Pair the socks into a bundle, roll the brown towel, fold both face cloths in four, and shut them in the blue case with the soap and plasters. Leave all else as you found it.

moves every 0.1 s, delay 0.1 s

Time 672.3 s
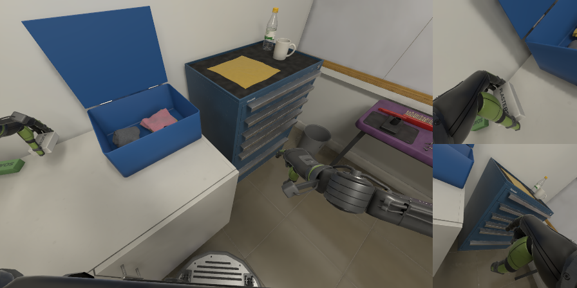C549 R555614323494596528489472595054t515499625i515594625m507543574r490541566l479539560e630574251 L347608348498600507530507405089t515505625i521401626m504402626r488403622l472403606e367553247 E503549

L529476496501514498500
L530478498501515499500
L530481500501515498500t501485503r500502500
L530484502500515498500
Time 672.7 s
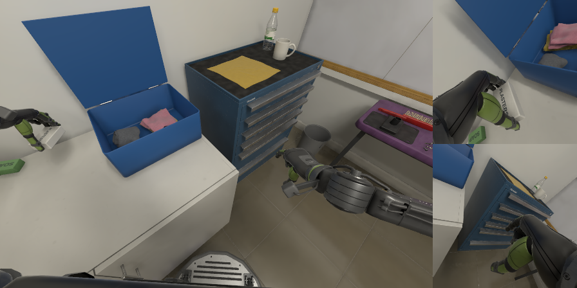C549 R555614323494596528489472595054t515499625i515594625m507543574r490541566l479539560e630574251 L359599346502600509509508401088t515505625i520401626m504402626r487403622l472403606e367550243 E503549

L529487503500514498500
L528490505501514499500t499489502i500505500m500503500r501505501
L526494507501514499500t497491501i501499499m500506500r502508501
L527497509500514498500i501496498
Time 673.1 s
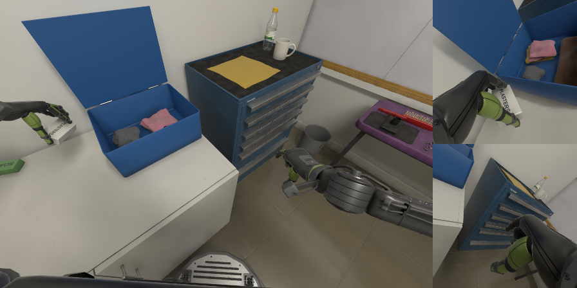C549 R555614323494596528489472595054t515499625i515594625m507543574r490541566l479539560e630574251 L371593348506599509488509401080t517500626i520412628m504399626r486399621l472403606e367551245 E503549

L528498512500515499500t497491501i500494498
L530499515500515499500i500497498m500503500r502506501
L532499517500514499500e506512529
L532499518499514499500i500500498l500501500e509511531
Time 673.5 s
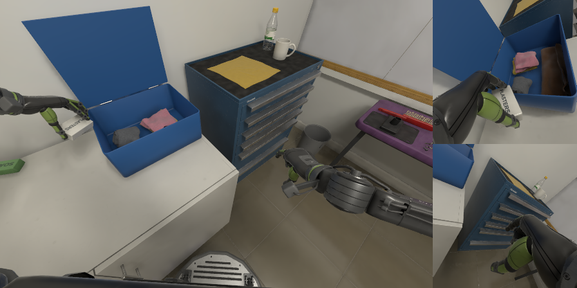C549 R555614323494596528489472595054t515499625i515594625m507543574r490541566l479539560e630574251 L383593353509599507466510406081t515501626i520411628m504401626r487400622l472403606e369557254 E503549

L532499519499514499500t498490501i500501499m500505500l500502501e511511533
L531501519499514499500t498489501
L529500518500514499500i500502500m500506500
L527499517500513499500t498488500i500502500l501502501
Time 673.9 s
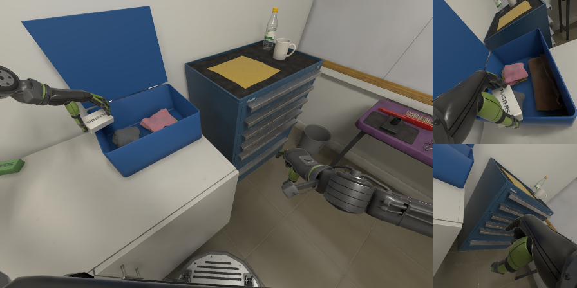C549 R555614323494596528489472595054t515499625i515594625m507543574r490541566l479539560e630574251 L397593361512599503447509416080t515501626i520412626m504401625r487400622l472404607e373561268 E503549

L524501515499512499500t500485500r500502500
L522507514499512499500t501486500i500502500m500503500l500502501
L521515513499512499500t500486500i500503500m500504500l500503501
L518525512499512499500i500504499m500504500l500503501
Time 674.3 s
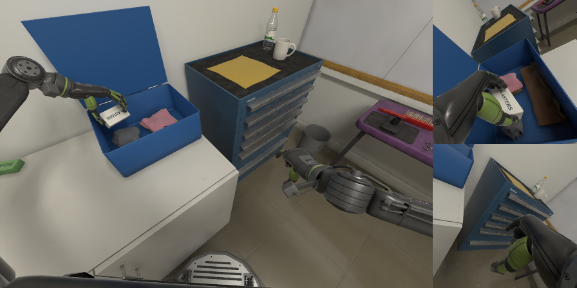C549 R555614323494596528489472595054t515499625i515594625m507543574r490541566l479539560e630573251 L407595368514599499432509427070t516494626i520414626m504406625r486397621l472406608e380565280 E503549

L515533509499510499500t499488499m500504500l500503501
L509535505499506499500t499488499i500503500m500504500l500503501
L504533502t499492499i500501500r502505502l500504501
L501530500t498496499i500499500l500503500
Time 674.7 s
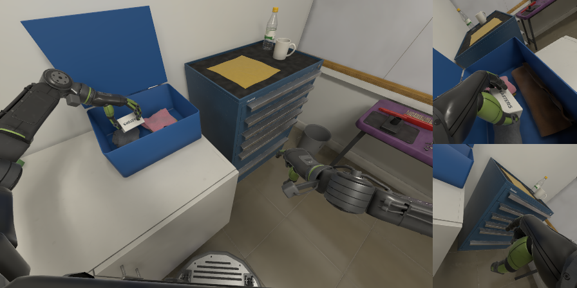C549 R555614323494596528489472595054t515499625i515594625m507543574r490541566l479539560e630573251 L413608372515599495423509437063t517492626i520418626m505408625r486395620l472410609e388570288 E503549

L501526499t498499500i501497500m499501500r502505502
L500519499501500500500t498500500i501496500r502503501
L500513499t499500500
L500506499t499500500i500497500m500499500
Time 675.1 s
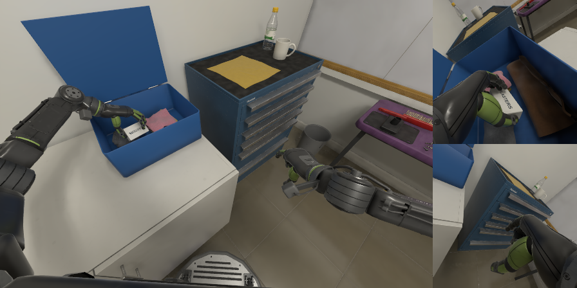C549 R555614323494596528489472595054t515499625i515594625m507543574r490541566l479539560e630573251 L414620373516599495422509438066t516494625i521416626m504410625r487395621l472414609e389575288 E503549

Lt499501500r500502501
hold
Lm500499500r500501500
L501499499t500501500i500496500l500493499
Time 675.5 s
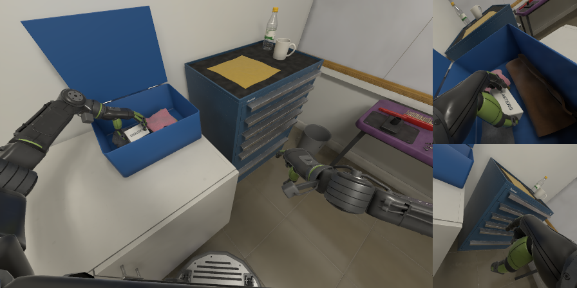C549 R555614323494596528489472595054t515499625i515594625m507543574r490541566l479539560e630573251 L414622373516599496422509438070t515496625i521413626m504409625r487396622l472413609e390576288 E503549

L501501499499501500500t500502499i500495499m500499500r500510500l501495499
L501502498499502499500r500511500
Li500498500r500508500l500499499
L500500498500501500500t500501500r500503500
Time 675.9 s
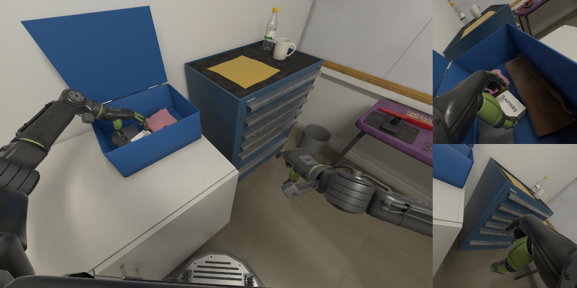C549 R555614323494596528489472595054t515499625i515594625m507543574r490541566l479539560e630573251 L414623373516599495422509439073t515497624i521409625m504409625r487405622l474411609e390576289 E503549

L500499499
hold
hold
hold
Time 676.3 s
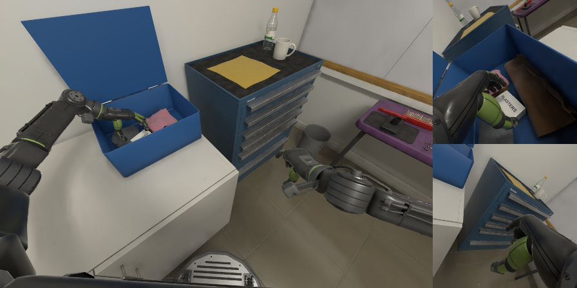C549 R555614323494596528489472595054t515499625i515594625m507543574r490541566l479539560e630573251 L414623372516599494421509439075t515498624i521408626m504408625r487407622l473410609e391576289 E503549

L500499500501500501500t500499500i500501500m500501500r500502500l499497499
L500499501t500496500r500504500l499500500
L500499503501500502500t500490500i500504500m500503500l499500500
L500498504502500503500t500495500m500505500r500505500l500503500
L501498505503501503500t500497500i500504500m500505500r500504500
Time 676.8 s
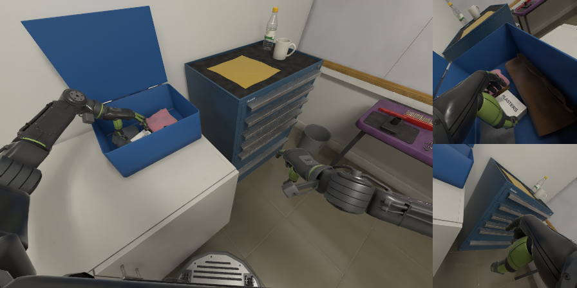C549 R555614323494596528489472595054t515499625i515594625m507543574r490541566l479539560e630573251 L414623373514599495421509439069t515494624i521410626m504410625r487411622l473412610e391576290 E503549

L500498505503501503500t500497500i500504500m500505500r500505500l499501499
L500499505502500503500i500504500m500505500r500504500l499498499
L500499505502500503500t500496500i500504500m500505500r500505500l499497498
L500499505502500503500t500496500i500504500m500505500r500505500l499497498
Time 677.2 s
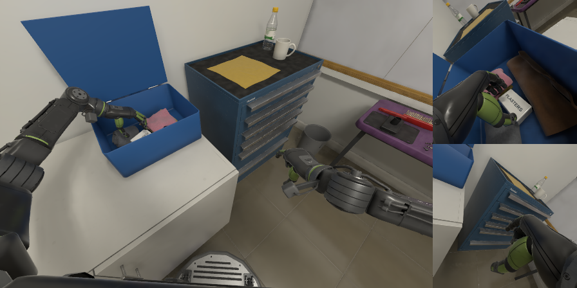C549 R555614323494596528489472595054t515499625i515594625m507543574r490541566l479539560e630573251 L413623376510600499420507440058t515489624i521415626m504416625r487416622l473417611e392576291 E503549

L499498505502500503500t500496500i500504500m500505500r500505500l499492498
L499498505502500503500t500496500i500505500m500505500r500505500
L499499506t500496500i500505500m500505500r500505500
L499500506501500502500t500496500i500505500m500505500r500505500
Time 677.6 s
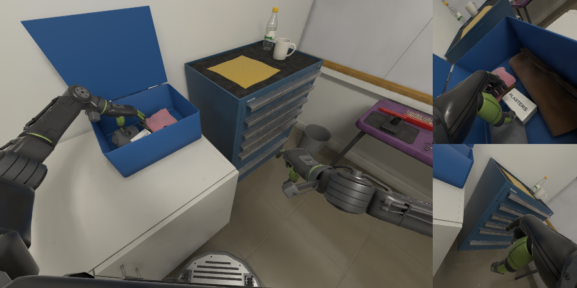C549 R555614323494596528489472595054t515499625i515594625m507543574r490541566l479539560e630573251 L413623379505600501420505441048t515485624i521420626m504423625r487423622l473412610e393575292 E503549

L499499505t500496500i500506500m500505500r500505500
L498498505500500502500t500496500i500506500m500505500r500505500
L498499505t500491500i500506500m500505500r500505500
L499500506500500501500t500497500i500506500m500505500r500505500
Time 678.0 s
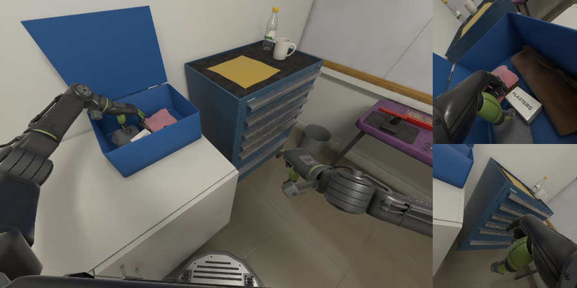C549 R555614323494596528489472595054t515499625i515594625m507543574r490541566l479539560e630573251 L412623382503600502420504441037t515480624i521427626m504429625r487429622l472410609e396574295 E503549

L498500507500499501500t500492500i500506500m500505500r500505500
L498501507499499501500t500496500i500506500m500505500r500505500
L497502507499499501500t500491500i500506500m500505500r500505500
L498503507500498501500t500496500i500506500m500505500r500506500
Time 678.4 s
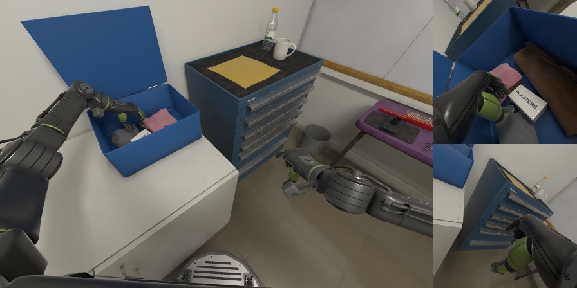C549 R555614323494596528489472595054t515499625i515594625m507543574r490541566l479539560e630573251 L411624385502600501420502440022t515472624i521435626m504435625r488435622l472410609e401572299 E503549

L498503507500498501500t500497500i500506500m500505500r500506500
L498504505500498501500t500496500i500506500m500505500r500505500
L499506503500498501500m500504500
L499508502500498501500t500496500
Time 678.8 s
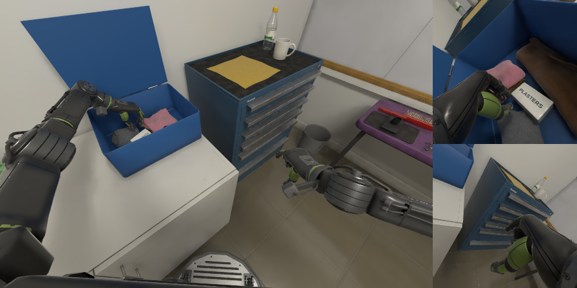C549 R555614323494596528489472595054t515499625i515594625m507543574r490541566l479539560e630573251 L410626388501600500422501438010t515467625i521442626m504442626r488442622l472410609e406570304 E503549

L499510501500497500500t500498499i500502499m500501499
L500513500500497500500t500494498i500504498m500503499
L500514499500497500500t500499500i500499500m499500500l499518502
L501512499500498500500i500498501m500500501l500530501
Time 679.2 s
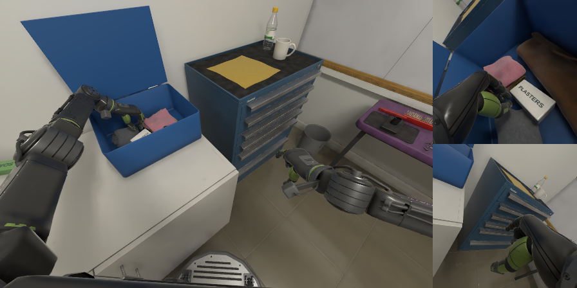C549 R555614323494596528489472595054t515499625i515594625m507543574r490541566l479539560e630573251 L409631389500600500424500435001t515462624i521446625m504445625r488443622l472410609e410571306 E503549

L500508498500498500500i500498501l500522500
L500503499l501512499
Ll501506499
hold
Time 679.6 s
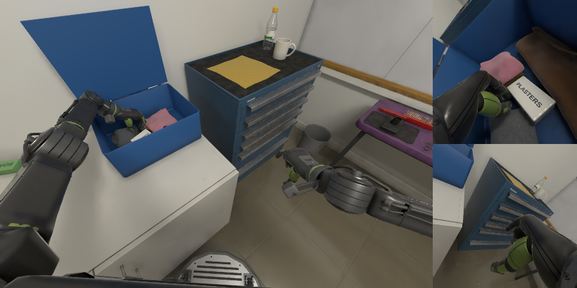C549 R555614323494596528489472595054t515499625i515594625m507543574r490541566l479539560e630573251 L409635389500600500426500433003t515462624i521444626m504445626r488444622l472437610e412572306 E503549

hold
hold
hold
L500499497
hold
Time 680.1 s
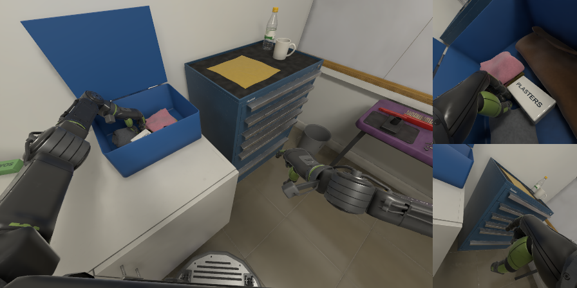C549 R555614323494596528489472595054t515499625i515594625m507543574r490541566l479539560e630573251 L409635389500600500426500433003t515462624i521445626m504445626r488444622l472442609e412572307 E503549

hold
hold
hold
L501499498
L502499497500501500500
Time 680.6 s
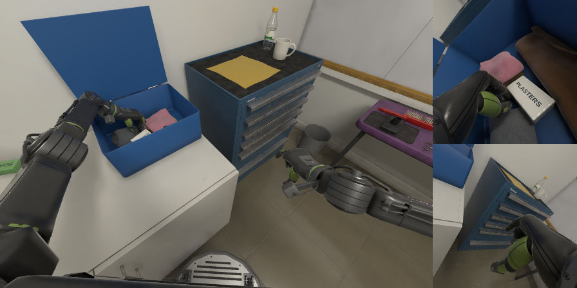C549 R555614323494596528489472595054t515499625i515594625m507543574r490541566l479539560e630573251 L409635389500600500426500433003t515462624i521445626m504445626r488444622l472442609e411573306 E503549

L502500495
L502501494500502500500
L502502494
L503502495501502500500
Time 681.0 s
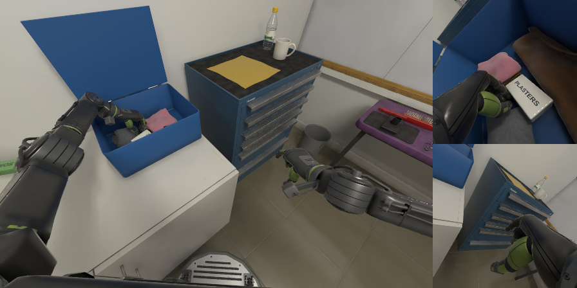C549 R555614323494596528489472595054t515499625i515594625m507543574r490541566l479539560e630573251 L410636387500600500425500434003t515462624i521445626m504445626r488444622l472442609e408575304 E503549

L503501494
L503501494500501500500
L503501495500501500500
L503502495500501500500
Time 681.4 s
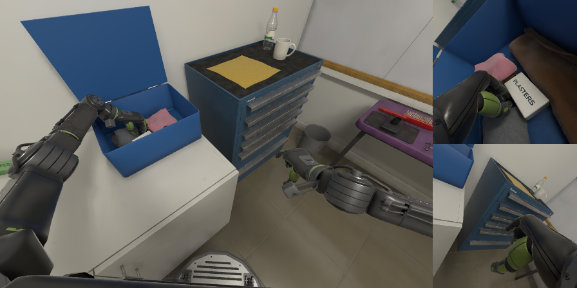C549 R555614323494596528489472595054t515499625i515594625m507543574r490541566l479539560e630573251 L411637386500600500423500436003t515462624i521445626m504445626r488444622l472442609e405577301 E503549

L502502494500501500500
L503501494
L504501494500501500500
L503501494
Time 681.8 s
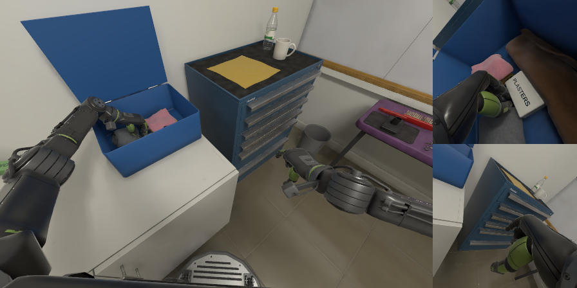C549 R555614323494596528489472595054t515499625i515594625m507543574r490541566l479539560e630573251 L412639384500600500423500437003t515462624i521445626m504445626r488444622l472442609e403579298 E503549

L503501494500501500500
L503501494
L503501495
L503501495
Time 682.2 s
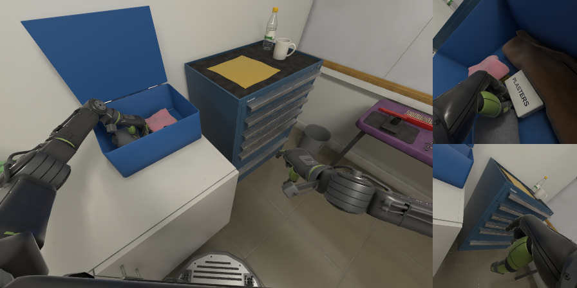C549 R555614323494596528489472595054t515499625i515594625m507543574r490541566l479539560e630573251 L413640382500600500422500438003t515462624i521445626m504445626r488444622l472442609e400580296 E503549

L502500496
L501500497
hold
hold
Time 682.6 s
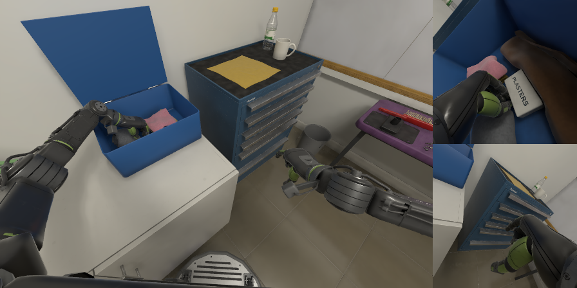C549 R555614323494596528489472595054t515499625i515594625m507543574r490541566l479539560e630573251 L414640381500600500422500438003t515462624i521445626m504445626r488444622l472442609e399581295 E503549

hold
L498495502
L496490505
L496482504
L497475502e495486501
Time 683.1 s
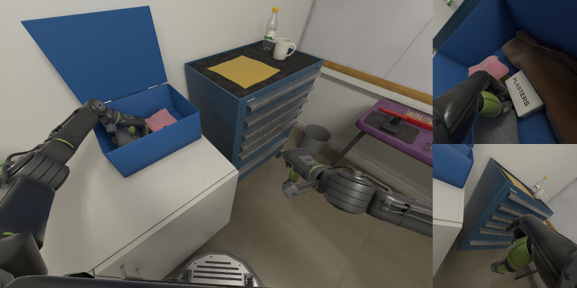C549 R555614323494596528489472595054t515499625i515594625m507543574r490541566l479539560e630573251 L413639382500600500422500438003t515462624i521445626m504445626r488444622l472442609e400580296 E503549

L497471499500498500500
L498469498500497500500t500502500i500498500m500497500r500498500l500498500
L499471497501496500500
L500474497501495499500t500505500i500494500m500494500r500495500l500495500
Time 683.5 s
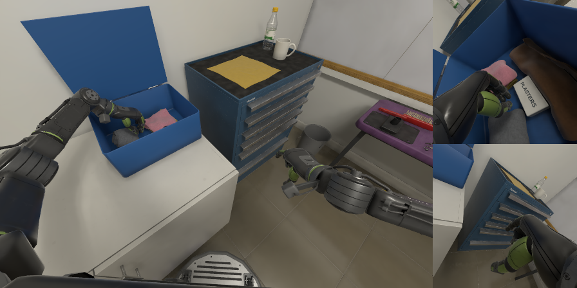C549 R555614323494596528489472595054t515499625i515594625m507543574r490541566l479539560e630573251 L412627382500600500423500436003t515463624i521444626m504444626r488443622l472441609e396575295 E503549

L500476497501493498500
L500477497501492499500t500505500i500495500m500496500r500495500l500495500
L500478496501492499500t500506500i500495500m500495500r500495500l500495500
L500479496501492499500i500495500r500495500l500495500
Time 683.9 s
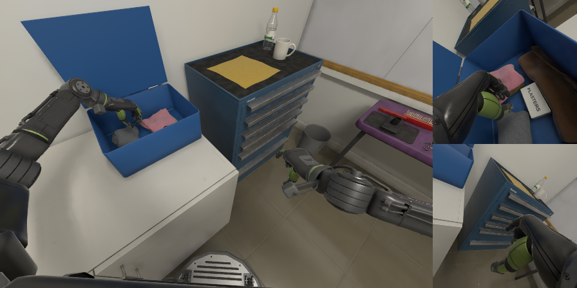C549 R555614323494596528489472595054t515499625i515594625m507543574r490541566l479539560e630573251 L412617381501600502430502429014t515468624i521438625m504438626r488438622l472436609e391572291 E503549

L500479496501491499500t500506500i500494500m500494500r500494500l500494500
L500480495502491499500i500495500
L499481495502492499500t500506500i500495500m500494500r500495500l500495500
L499482495501491499500i500496500r500496500l500496500
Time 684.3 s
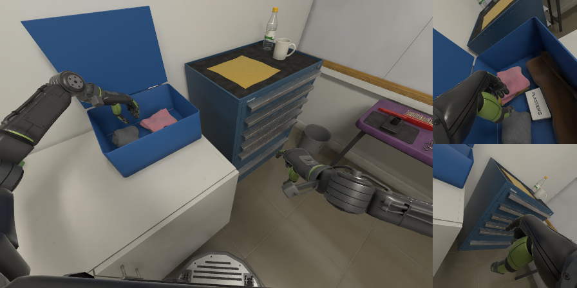C549 R555614323494596528489472595054t515499625i515594625m507543574r490541566l479539560e630573251 L412608380502600504440504420028t515474624i521432625m504432626r487431622l472429610e386570287 E503549

L499482496501491499500t500506500i500495500m500494500r500494500l500494500
L499482496502491499500t500505500i500495500
L498483495502490499500t500506500i500494500m500494500r500494500l500494500
L498484494502490499500
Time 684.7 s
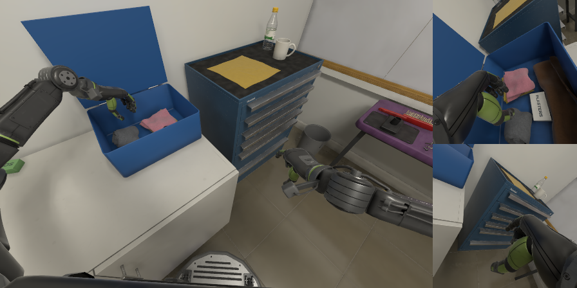C549 R555614323494596528489472595054t515499625i515594625m507543574r490541566l479539560e630573251 L411601379503600506451507413040t515481624i521426625m504425626r487425622l472423610e383568283 E503549

L498486495501491499500t500505500i500496500m500495500r500495500l501495500
L499488496501492499500t500505500i500496500m500496500r500496500l501496500e495494494
L499491496501494500500e495493494
L499494497501496500500t500502500
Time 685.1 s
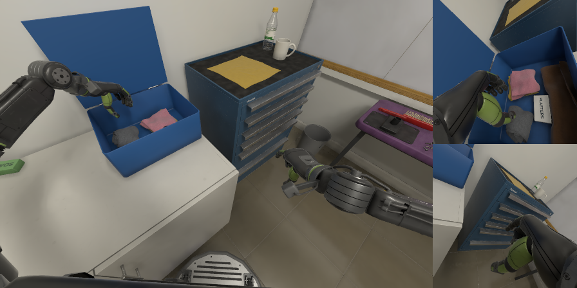C549 R555614323494596528489472595054t515499625i515594625m507543574r490541566l479539560e630573251 L411595377504600509464510407052t515486624i521420625m504419626r487419622l473416610e380565280 E503549

hold
L501499499500499500500
L501499499
hold
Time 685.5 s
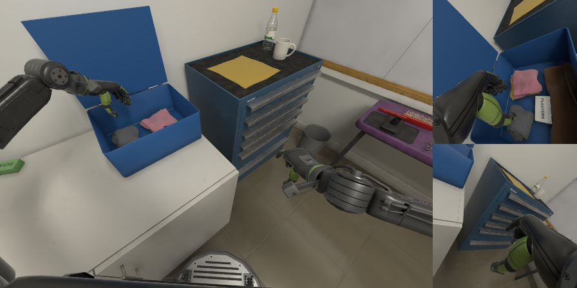C549 R555614323494596528489472595054t515499625i515594625m507543574r490541566l479539560e630573251 L410594377503599510467510406055t515488624i521418625m504418626r487418622l473415610e379564279 E503549

B499500499
B495504492
B487511478
B478519462
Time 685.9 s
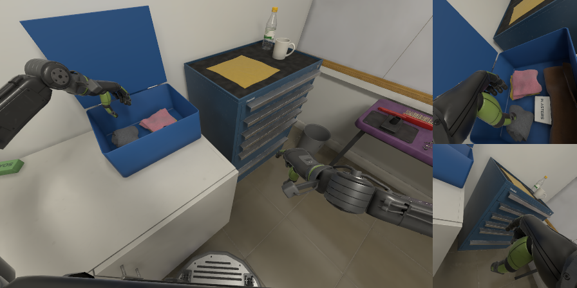C549 R555615323494596528489472595054t515499625i515594625m507543574r490541566l479539560e629573250 L410594376503600510468510406055t515488624i521418625m504418626r487418622l473415610e379564278 E503549

B470526449
B464531439
B460535432
B458536429
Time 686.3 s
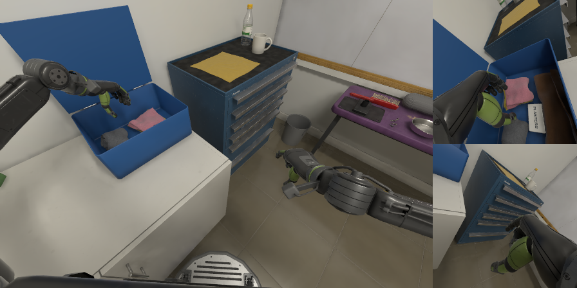C549 R555614322494596528489472595054t515499625i515594625m507543574r490541566l479539560e629573250 L410594376503599510467510406055t515488624i521418625m504418626r487418622l473415610e378564278 E503549

B459536429
B462534434
B466530442
B473523454
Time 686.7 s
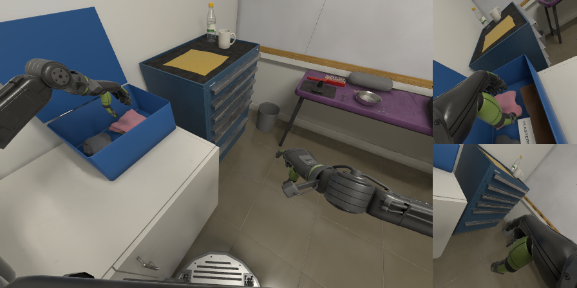C549 R555614323494596528489472595054t515499625i515594625m507543574r490541566l479539560e630574252 L410594377503599510467510406055t515488624i521418625m504418626r487418622l473415610e379564280 E503549

B481516468
B490508483
hold
hold
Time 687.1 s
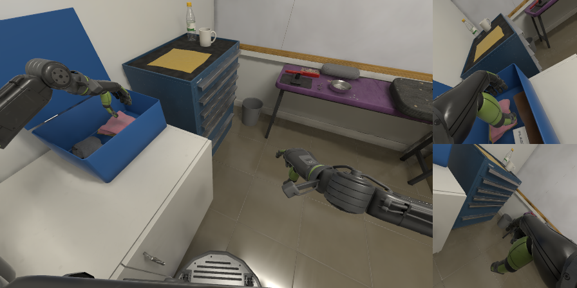C549 R556614324494596528489471595054t515499625i515594625m507543574r490541566l479539560e631573252 L411594377503599510467511406055t515488624i521418625m504418626r487418622l473415610e381564281 E503549

hold
hold
L498498497
hold
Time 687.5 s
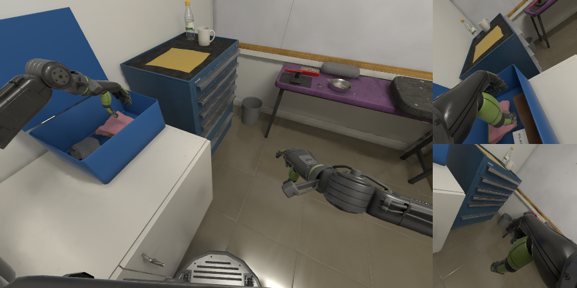C549 R555615323494596528489472595054t515499625i515594625m507543574r490541566l479539560e629573250 L410594377503600510467510406055t515488624i521418625m504418626r487418622l473415610e379564279 E503549

hold
hold
hold
hold
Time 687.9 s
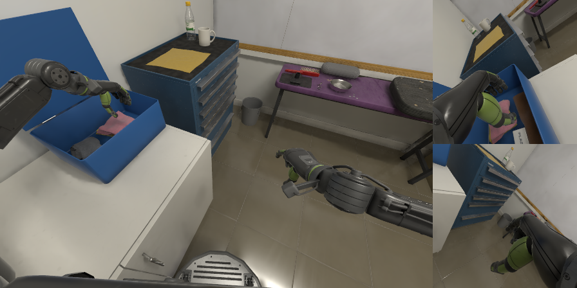C549 R555614323494596528489472595054t515499625i515594625m507543574r490541566l479539560e630573251 L410594377503599510467510406055t515488624i521418625m504418626r487418622l473415610e379564279 E503549

Lt500501500i500498500
Lt500506501i501492501m500495500r500507498l500502500
Lt500515501i502484501m501487501r501528486l502520498
Lt500520499i502483500m502480500r502538466l505539483
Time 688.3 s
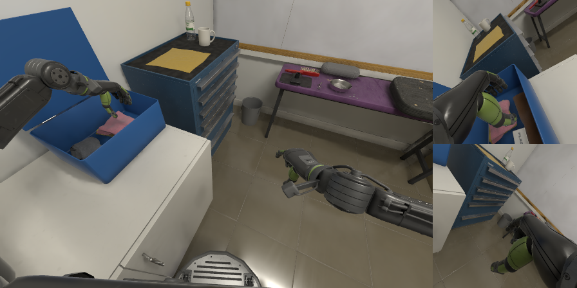C549 R555614323494596528489472595054t515499625i515594625m507543574r490541566l479539560e630573251 L410594377503599510467510406064t515492625i522413626m504415626r487423620l473418610e379564279 E503549

Lt500517498i502486498m502481499r502531455l505540461
Li501492498r502513461l504523457
Ll501506470
hold
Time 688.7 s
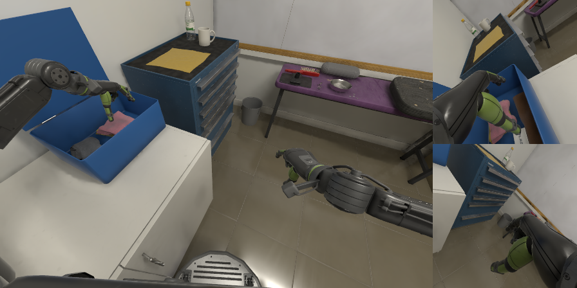C549 R555614323494596528489472595054t515499625i515594625m507543574r490541566l479539560e630573251 L410594377503599510467510406096t515512623i524395625m506394625r490460570l479462568e379564279 E503549

Lt500499500i500501500m500501500l500499497
L497498494500499500500t501500500i500501500m500501500l500499499
L491497487500497500500t500499500m500502500l500499499
L483496477500495500500m500501500
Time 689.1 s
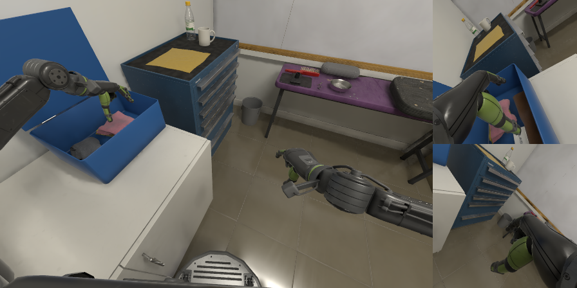C549 R555614323494596528489472595054t515499625i515594625m507543574r490541566l479539560e630573251 L409594375503599510469510406096t515511623i524399626m506394625r490460567l478461561e379564278 E503549

L476495469500493500500t500499501i500497499m500501500
L472495465501492500500m500501500
L469495462501492500500t500498501i500498499m500502500
L468496461500491499500
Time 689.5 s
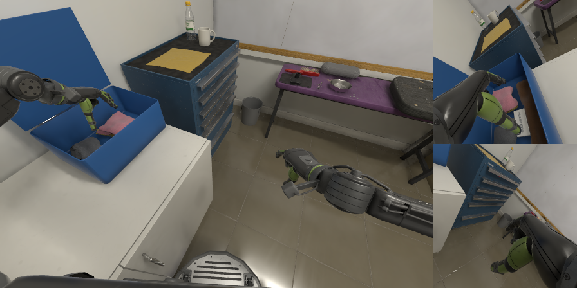C549 R555614323494596528489472595054t515499625i515594625m507543574r490541566l479539560e630573251 L399592362502599511479511403096t515511623i523399626m506396625r490460567l478461560e372560265 E503549

L467497462500491499500t500498501i500497499
L467498463500491500500t500496501i500497499m500502500r500500499
L466498463500491500500t500492502i500499500m500504501r500500498l501500498
L466499464500491500500t500498500i500497499m500501500r500500499l500500499
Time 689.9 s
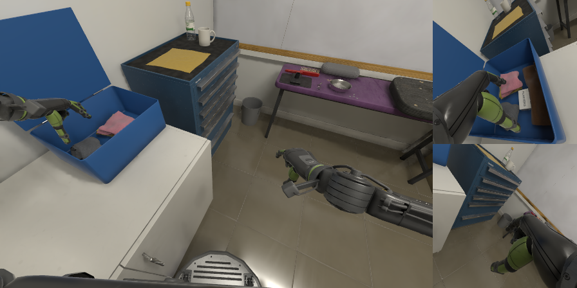C549 R555614323494596528489472595054t515499625i515594625m507543574r490541566l479539560e630573251 L384592346501599512492512401092t515507625i523401626m506398625r490460566l478461560e367551245 E503549

L465499465500492500500t500494501i501500500m500504500r500500499l500500499e503479461
L464499465500492500500t500503499i500497499m500500499r500500501l500500501e505483464
L464500466500491499500t500496500i500502500m500504500r500499500l501500500
L463502467500491499500t500502499i500503499m500501500r500500501l500500501
